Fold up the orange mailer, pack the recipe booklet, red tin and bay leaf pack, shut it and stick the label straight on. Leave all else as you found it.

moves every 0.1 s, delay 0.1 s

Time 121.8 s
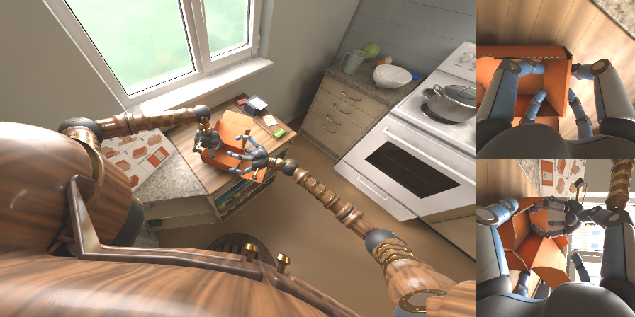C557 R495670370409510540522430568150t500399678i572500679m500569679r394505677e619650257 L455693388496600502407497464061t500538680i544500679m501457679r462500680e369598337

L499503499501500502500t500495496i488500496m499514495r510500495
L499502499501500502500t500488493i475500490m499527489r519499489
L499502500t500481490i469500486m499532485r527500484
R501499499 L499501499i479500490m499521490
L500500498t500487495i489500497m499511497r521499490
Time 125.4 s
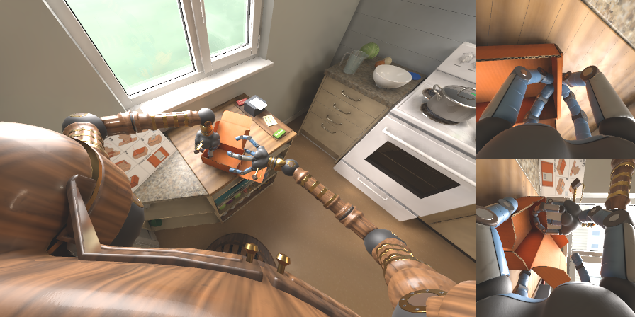C557 R494671370409510540522430568151t500399677i572500679m500569679r395505677e619651258 L453695390484598507408488464013t500517673i517500671m501484671r485503672e374595343

L501508498503500508500r514487490
L500508499502500505500t500492495i487500493m499512493r515496490
hold
L499507498
hold
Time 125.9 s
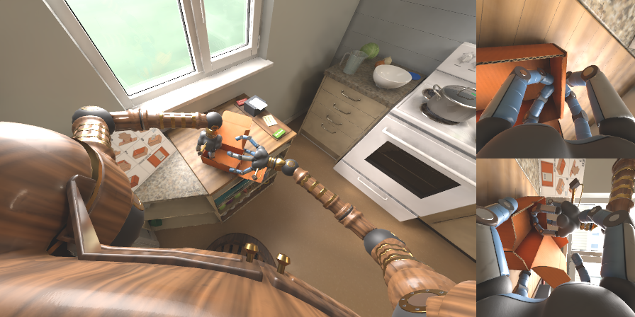C557 R494671370409510540522430568151t500399677i572500679m500569679r395505677e619651258 L453695390476596511409481463013t500517673i516497671m504486670r487505671e378595346

Li488504493m495511494r512495492
hold
R500503499t500503501r506496501
Rt500501501r502499501
Rt500499500r499499500 Li488505493m494511494r513494492
Rt500498500i502500500m500502500r497499500
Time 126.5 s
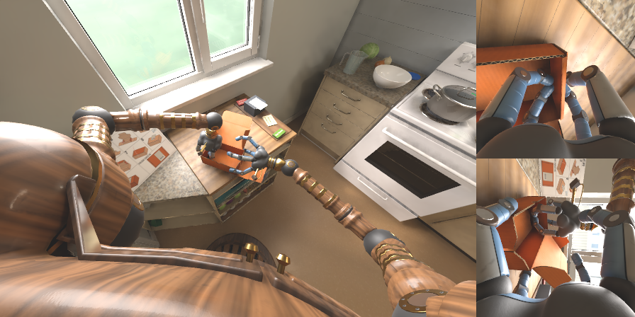C556 R494671370409510540522430568152t500398678i572500679m500569679r395507677e619651258 L453695390475596511409481463013t500517673i516497671m504486670r486505671e378595347

Rt500498500i503500500m500503500r497498500
Rt500497500i504500500m500504500r497498500
Rt500497500i508500500m500508500r495498500 Li488506493
Rt500497500i518500500m500518500r491496498
Rt500494500i527500500m500527500r488496495
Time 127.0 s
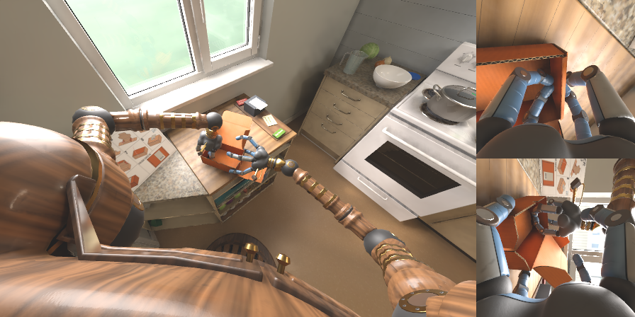C557 R494672370409510540522430568166t500393677i581500679m500578679r388504677e618651257 L453695390475596511409481463012t500518673i516497671m504486670r486505671e378595346

Rt500490498i523500501m500531500r486496492 Li488507494m493511494r512493493
Ri521500499m500524499r489498493
Rt500496499r495499496
Rt500501501r500499500
Rt500505502r503500502 Li489508493m492511493
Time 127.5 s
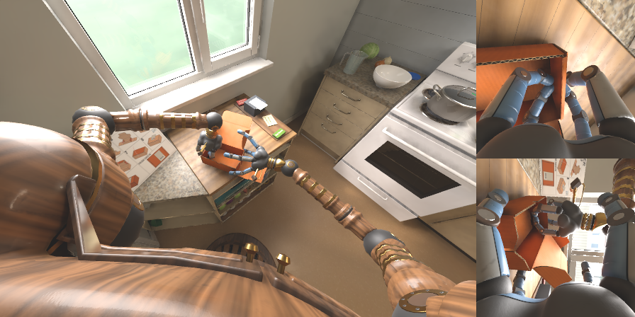C557 R494672370409510540522429567195t500384676i611500678m500611678r375500669e618651257 L453695390475596511409481463013t500518673i516497671m504486670r486505671e378595346

Rt500505502r504500503
Rr505500504
Rr505500504
Rr505500504 Li489509493r512492492
Rr505500503
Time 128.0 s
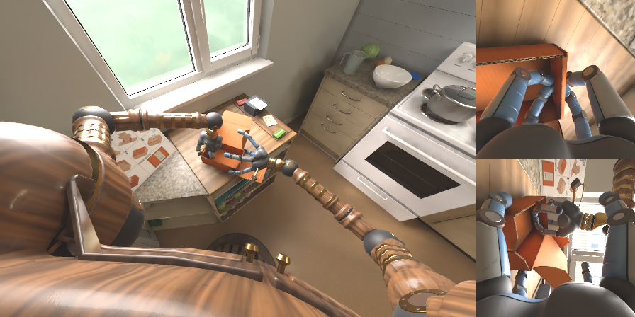C557 R494672370409510540522429567195t500389678i611500678m500611678r381500674e618651257 L453695390475596511409481463013t500518673i516497671m504486670r486505671e378595346

Rr505500503
Rr505500502
Rt500502501i498500501m500498501r506500503e502498504 L500504498t500493496i491507495m493509495r509496495
R501499500i494500502m500494502r507500503 L500500496499499497500t500498499i497503499m498503499r503498499
Rt500505502i489500504m500489504r511500504 L501497495497498494500t500501500i501500500m500499500r499500500
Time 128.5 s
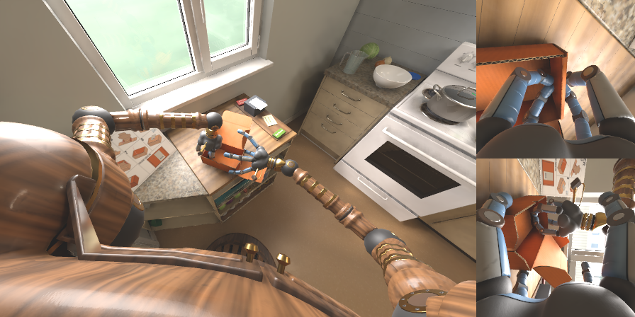C557 R494671370409510540522429567195t500390678i610500679m500610679r387500678e619650258 L453695389477597510409482463013t500518673i516497671m504486670r486505671e376595345

R500499499t500505501i489500503m500489503r510500503 L501496496497498491500
Rt500506502i491500503m500491503r509499503 L502497497497499490500
Rt500507502i493500501m500493501r509498503 L503499497497499491500i499500500
Rt500505502i497500500m500497500r506497503 L504500498497500493500
Rt500503502i502500499m500501499r504497502 Lm500501500
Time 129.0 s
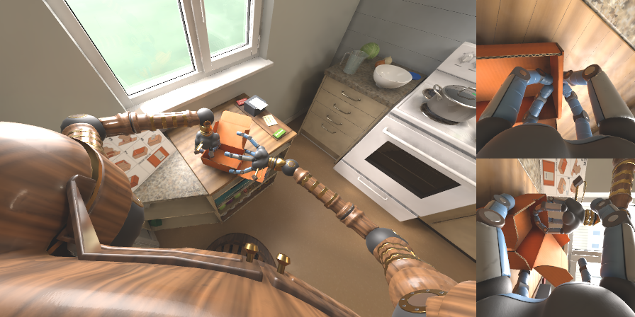C557 R495671370409511540521430568183t500393679i596500683m500596683r392502679e620649258 L454694388492600503408494462017t500521674i518497672m504484670r484507672e370597339

Rt500501501i505500498m500505498r503496501 L503499498i498500499r501497500
Rt500501501i506500498m500506498r502496501 Lt500497498m499502499r501497499
Rt500502500i505500498m500505498 Li497500498
Rt500502500i503500499r501498500 Lr502497499
Rt500501500i499500500m500499500r502500500 Lt500497498r502496499
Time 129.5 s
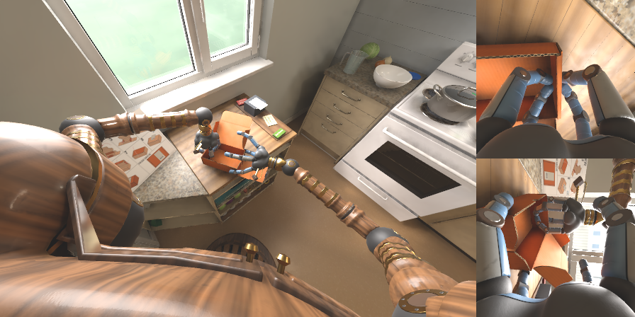C557 R495671370409511540521429568192t500390678i603500680m500603680r389501678e620649258 L454694388493600503408495462016t500520673i517497671m504485670r484506671e370597338

R498499498t500500501i498500501m500497501r501501500 Lt500497498i497500498
Rt500498500i499500501m500499501r500501500 Lt500497498m500502499
Ri501500501m500501501
Rt500498500i502500500m500503500r500499500 Lt500497499
Rt500498500i502500500r500499500
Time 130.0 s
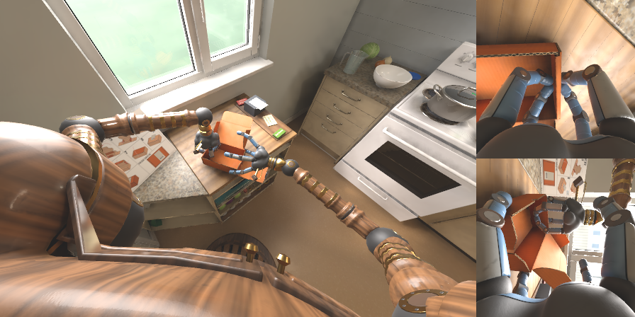C557 R495671370409511540521429568195t500387678i603500681m500603681r386503676e620649258 L454695388493600503408495462015t500519673i516497671m503485670r485505671e370598338

Lt500496499
Rm500501500r502498501
Li497501499m500503499
Rr503498502
Rt500502501r504498502
Lt500497498
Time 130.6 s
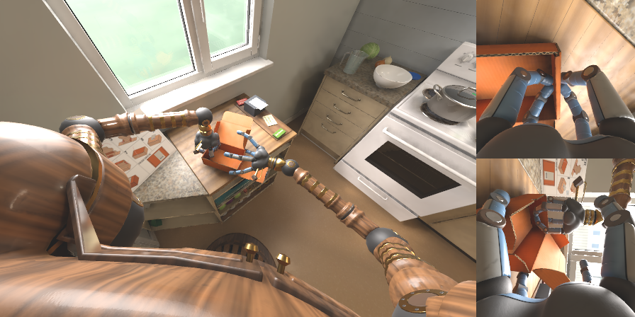C557 R495671370409511540521429567195t500384677i604500681m500604681r384503676e620649258 L454695388493600503408495462014t500519673i516497671m503485670r485505671e370598338

Rt500503501r505498502 L501499499500500499500t500506504i508503506m497491507r492493506
Rr505498502 L499498497498498493500t500499501i498503501m497500502r502495501
Rr506498502 L496497496495497487500t500491496i487502494m497512494r514496493
Rt500502501r505497502 L494497497494498484500t500486491i479500486m499521486r522500485
Rr505497502 L495497500494500483500t500486492i481499488m500520488r523500486e486510478
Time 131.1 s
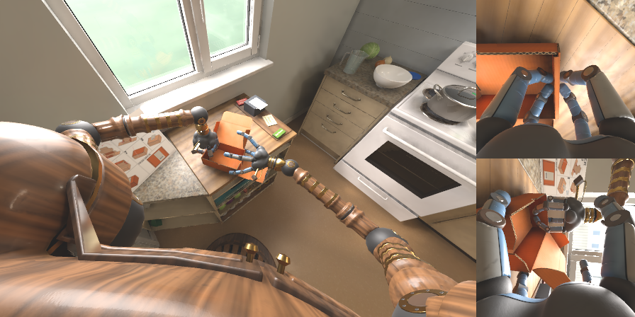C557 R494671370409511540521429568195t500385678i604500681m500604681r386503676e620650258 L453694387506600498409504460013t500518674i515498672m502485672r484502673e363601330

Rr504497502 L497497501494500484500t500493497i490501495m499511494r512498494
Rt500503501 L498497501494500485500i489502494m499513493r511495495
Lt500492496i484502491m498517490r513495493
Li485503490m498516489r511494493
L502499498503500506500t500495497i487503491m497514490r509494495
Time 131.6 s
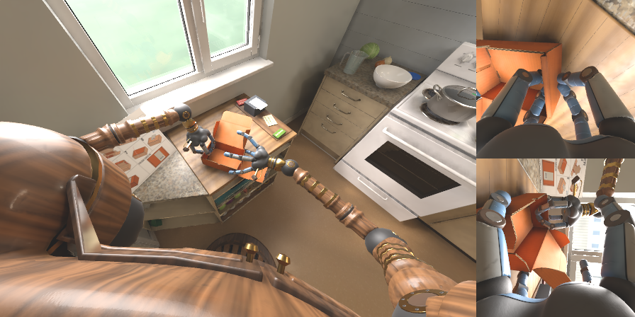C557 R495671370409510540522430568195t500386678i604500681m500604681r386503676e620650258 L453693387528595489411521459012t500516674i516497674m503485674r487506672e360605323

L504500497505500513500t500493496i484503489m498517488r511494493
L505500497506500516500t500491495i482503488m498519487r514493492
Rr504496502 L505500498506500517500t500490494i481502487m499520486r515493490
L504500498507500518500i482502488m499519487e520485530
L504501497507499518500e523487530
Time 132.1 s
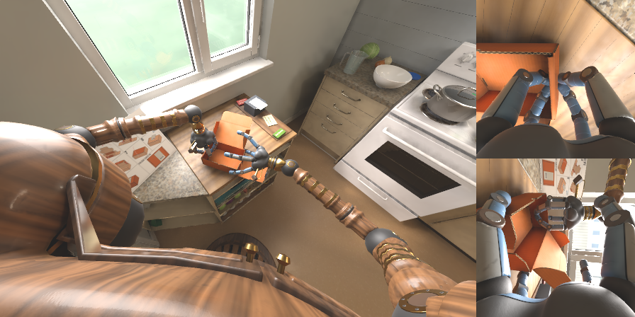C557 R495671370409510540522429567195t500386678i604500681m500604681r386502677e620650258 L453694387503600498408502460011t500517674i514498672m502487672r488505672e367598335

L504502497507499517500i484501489m500518488e526492528
L503502498506500515500e526494525
L502502499504500509500
hold
Lt500488493i484503491m496515491r515492490
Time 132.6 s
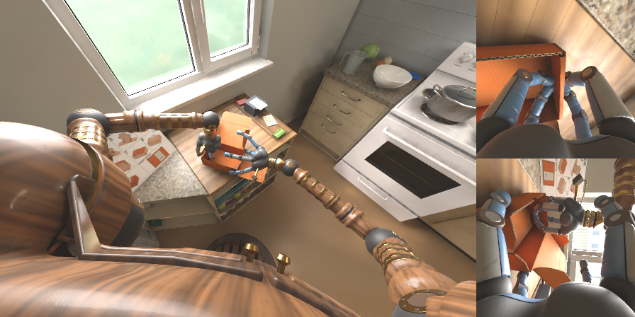C557 R494672370409510540522429567195t500386678i604500681m500604681r386502677e619650258 L453695387480598508410485459011t500518675i514497672m504487671r487506673e375595344

hold
Rr505497502 Lt500491495i488502493m497512494r512496493
L501502499t500497498i496501498m499504498r504498498
Rt500502502 L501503499t500501500i501500500m500499500r499500500
L500504499
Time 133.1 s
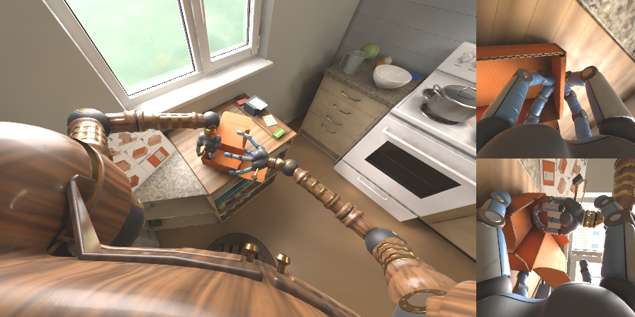C557 R495672370409511540522429567195t500386678i604500681m500604681r386502677e619650258 L453695387480598508410485459013t500519675i515497672m503486672r487507673e375595344

Rr505498502 L500504498
R500499499 L501503498500500501500
Rt500503501
L501500499
Rt500503501 Lt500499499r501499499
